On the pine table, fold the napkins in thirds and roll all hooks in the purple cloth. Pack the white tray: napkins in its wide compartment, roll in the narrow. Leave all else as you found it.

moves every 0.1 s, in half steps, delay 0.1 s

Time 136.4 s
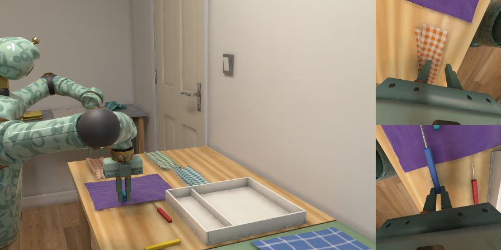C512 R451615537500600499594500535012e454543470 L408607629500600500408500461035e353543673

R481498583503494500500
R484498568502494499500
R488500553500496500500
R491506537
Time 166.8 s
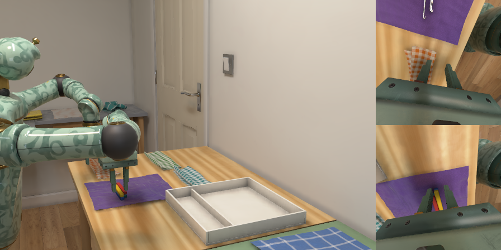C512 R444616552500600500408500460032e458557482 L410612609500600500408500461036e371544666

R465502471500500500504 L506516445
R465502474 L505516448
R466504476 L504516454
R472504481 L501516466
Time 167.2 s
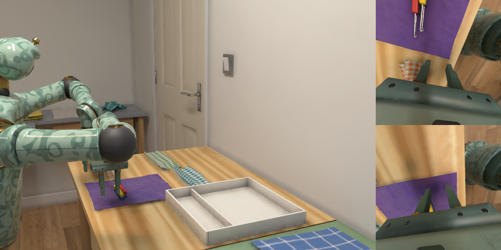C512 R437617547500600500408500460036e458558478 L412615598500600501408500461038e381546660

R478506484 L499514476
R484508489 L498514484
R489512493500500500503 L497516492
R495514496 L498516497
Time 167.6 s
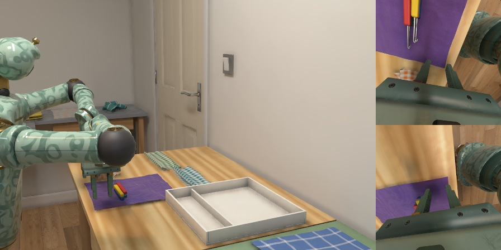C512 R433619544500600500408500460036e458560477 L412618593500600500408500460038e384548657

R496516498 L496514498
L499508498
R497504500 L499502498
hold
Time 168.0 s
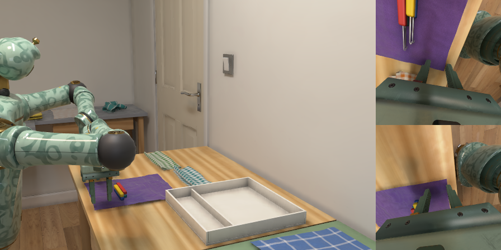C512 R432621544500600500408500460039e458561477 L412621593500600500408500461038e385550657

hold
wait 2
R500504500 L498506501
R500510500 L498512501
R498514501 L500514500
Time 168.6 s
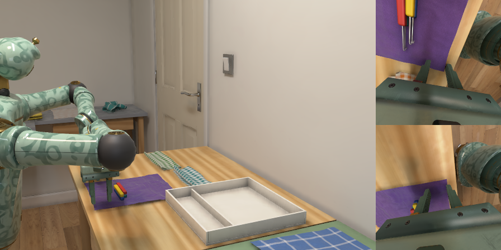C512 R432623544500600500408500460039e458562477 L411622593500600500408500460038e385550657

R498512501 L500512500
R497512500 L500512503
R497512500 L500512503
L500508500
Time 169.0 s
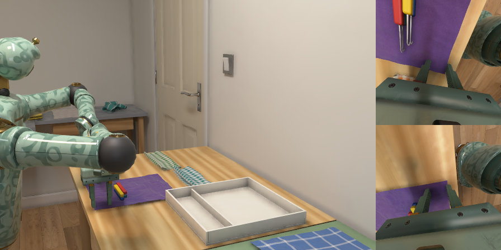C512 R432626544500600500408500460039e458564478 L412625593500600500408500460038e385552657

R500502500
hold
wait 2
R499500498 L499502498
R499502498 L497504500
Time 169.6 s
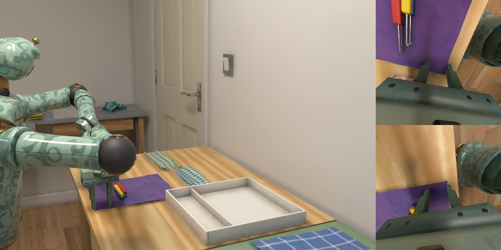C512 R432626544500600500408500460039e458564478 L412626593500600500408500460038e385553657

R500504500 L498504501
R500504500503502500497 L500504500500500500497
R501504502 L501504502
R503504500500500500497 L501504502500500500497
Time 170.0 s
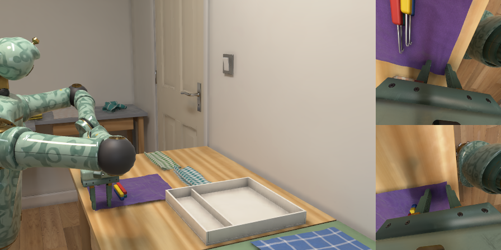C512 R432626544500600501408501461036e457565477 L412626593501600500408501461035e385553657

R504504502 L504504502
R505504504500500500497 L505506504498500501497
R505504504 L505504504
R505504504500500500497 L505504504500500500497
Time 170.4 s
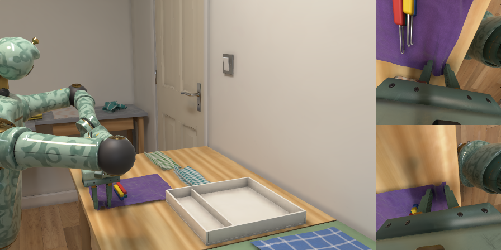C512 R433626544500600501408501461031e457564477 L413626593501600500408500461029e385553658

R507504502 L507504502
R506504501500500500497 L506504501500500500497
R506504501 L504504502
R504504502500500500497 L505504504500500500497
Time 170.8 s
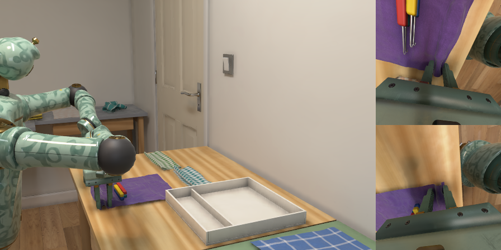C512 R434626545500600500408501461024e458564477 L414626594501600500408501461023e385553657

R505504504 L505504504
R505504504500498500497 L505504504501500502497
R507504502 L505504504
R506504501500500500497 L504504502500500500497
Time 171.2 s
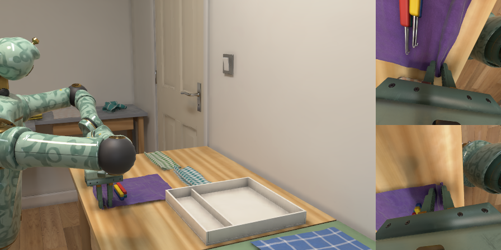C512 R435626545500600500408501460018e458564478 L415626594500600500408501461016e385553657

hold
R501504502500500500497 L503504500498500501497
hold
R500504500500500500497 L500504500500500500497
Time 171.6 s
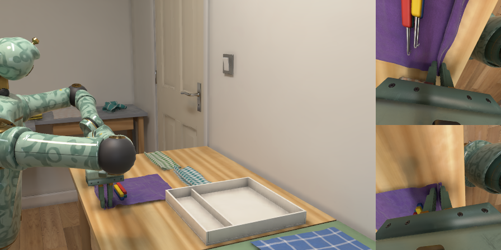C512 R436626546500600500408501461012e458564478 L415626594500600500408500461010e385553657

hold
R499504498501500502497 L498504501500500500497
hold
R500504500500500500497
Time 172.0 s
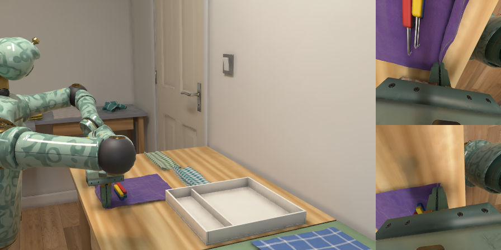C512 R436626546500600501408500461002e458564477 L415626595501600500408501461002e385553657

R500502500498500501500
R503494500498500504500 L501496502499498506500
R506486501496500508507 L504486502497498510507
R507478502495500509500 L504480502496500511500
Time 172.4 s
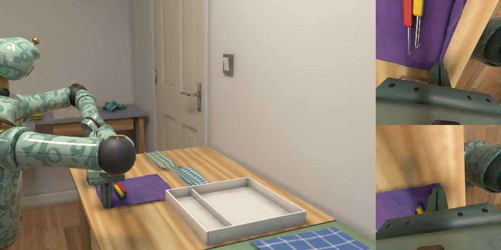C512 R436625546497600499408497461002e458564477 L416625595497600499408497460002e385552657

R505476504494498512500 L505478504494500512500
R508480504494500512500 L508480504494500515500
R511482504493500513500 L510482503494500515500
R511482504494500515500 L510482503494500515500
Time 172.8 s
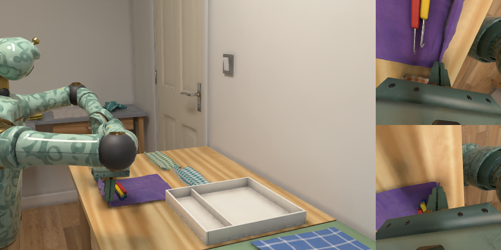C512 R438621547488599495409487461002e458561479 L418621595487599495409486461002e385551657

R509482505493500518500 L511482504492500516500
R512484506492500519500 L512484506492500519500
R515486506490500520500 L512486506490500520500
R515490506490500520500 L515490506490500520500
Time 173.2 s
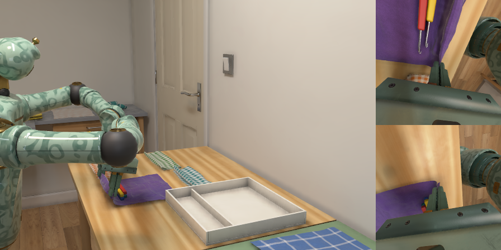C512 R441617548474596489412472462002e458560482 L420617597474596488412472462002e387551655

R515492506490500520500 L515492506492500522500
R515496506492500522500 L515496506492500522500
R515500506490498523500 L515498506492500522500
R515500506490500523500 L516500508490500523500
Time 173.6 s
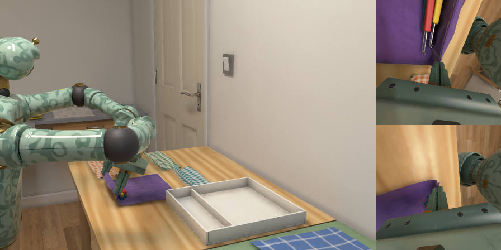C512 R444616549459589483418455464002e458560488 L424616598459589482418455465002e391552651

R516500508490500523500 L516500508490500523500
R515500506489500521500 L515500506490500523500
R514500505489500521500 L515500506492502522500
R514500505490500520500 L512502506492502519500
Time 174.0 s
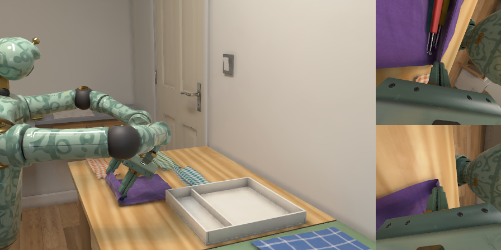C512 R448616551444580476427440468002e458560496 L427616600444579476427439469002e396555645

R511504504492500519500 L511504504492500519500
R509506505492498516500 L509506505492500519500
R508508504492498516500 L509508505493500518500
R507510502492500516500 L508510504495500516500
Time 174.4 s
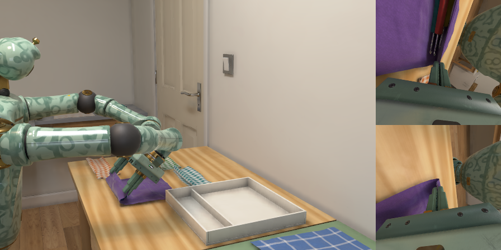C512 R450617552434570472436429472002e457561504 L430618601434569471436428473002e401558638

R507512502494500515500 L507510502494500515500
R504508502496500508500 L503506500
R500502500
hold
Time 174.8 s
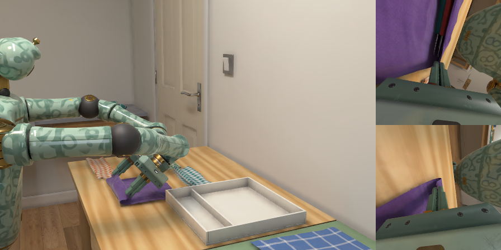C512 R451619552430564470441423474002e456563509 L431619601430564469441423475002e403561633

R499498498500500500500
hold
hold
R500502500498500501500 L501500502500500503500
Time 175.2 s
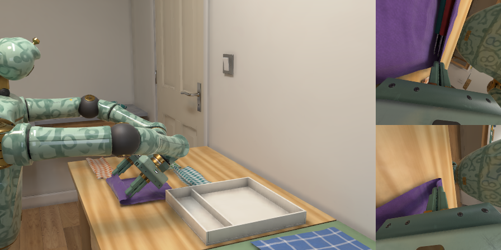C512 R451619552429564470441423474002e456563509 L431619601430564469441423475002e403561633

R503504500498500504500 L504502502498500504500
R506504501498500504500 L504504502498500504500
R505502504498500504500 L504504502498500504500
R504502502498500504500 L504504502499500506500
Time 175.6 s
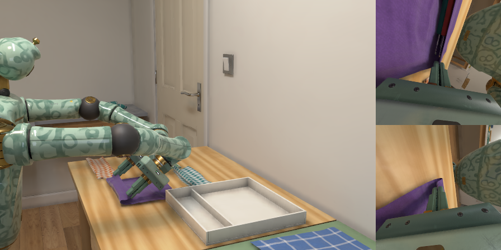C512 R452620553428562469443421475002e455564512 L432620602428561468443421476002e404562630

R504504502498498504500 L504504502
L503502500500502503500
R500500500
L497498500500500500500
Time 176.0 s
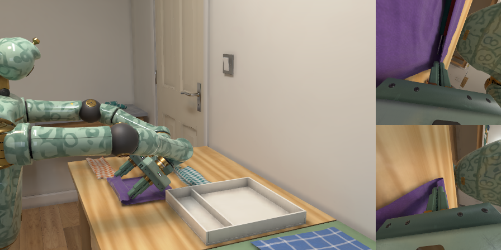C512 R453621553427560468445420475002e454564515 L433621602426559469445420477002e406564627

hold
hold
R499498498500502500510 L500500500500500500510
R499498498500502500507 L500498500500500500507
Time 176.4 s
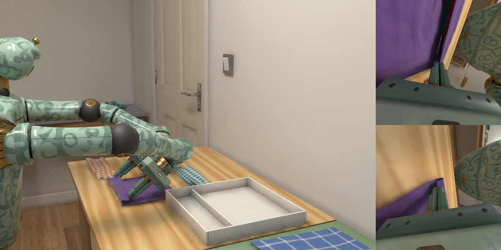C512 R453621553427560469445420476011e454564515 L433621602426560468445420477007e406564627

R500498500500500500500
hold
R497498500500500500508 L497498500500500500507
L500498500
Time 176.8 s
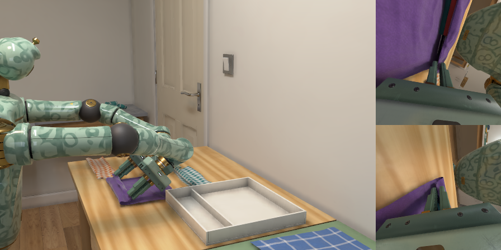C512 R453620553427560469445420476016e454564515 L433621602426560468445420477010e406564627

R500498500
hold
R500498500500500500505 L500498500500500500506
R503496500 L503494500500500497500
